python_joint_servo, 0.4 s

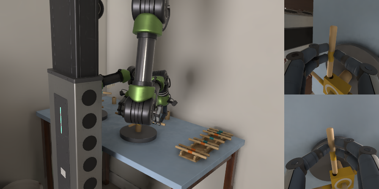R joints -35 -21 127 -11 -78 -157, 306 -74 101, -18 -2 -98, -96 -20 18, 6, tips 0 -11 144, 12 12 146, -12 13 146. L joints -17 -21 124 0 -103 -151, 228 129 100, -63 -14 -76, 75 15 -64, 6, tips 0 11 144, 12 -12 145, -12 -12 145. Torso joints 678. Base. Camera -593 -967 582, 63 73 -26, 76 -65 4
right.servo_j([-0.611, -0.367, 2.214, -0.192, -1.363, -2.740])
right.gripper.move(0.006)
right.move_thumb(0.000, -0.011, 0.144)
right.move_index(0.012, 0.012, 0.146)
right.move_middle(-0.012, 0.013, 0.146)
left.servo_j([-0.298, -0.360, 2.156, 0.006, -1.795, -2.634])
left.gripper.move(0.006)
left.move_thumb(0.000, 0.011, 0.144)
left.move_index(0.012, -0.012, 0.145)
left.move_middle(-0.012, -0.012, 0.145)
torso.move(0.678)
base.move(0.000, 0.000, 0.000)

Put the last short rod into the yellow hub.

right.servo_j([-0.642, -0.363, 2.189, -0.207, -1.343, -2.696])
right.gripper.move(0.000)
right.move_thumb(0.000, 0.002, 0.137)
right.move_index(0.012, 0.000, 0.141)
right.move_middle(-0.012, 0.001, 0.142)
left.servo_j([-0.321, -0.353, 2.131, 0.009, -1.771, -2.611])
left.gripper.move(0.000)
left.move_thumb(0.000, -0.007, 0.135)
left.move_index(0.012, 0.003, 0.139)
left.move_middle(-0.012, 0.005, 0.138)
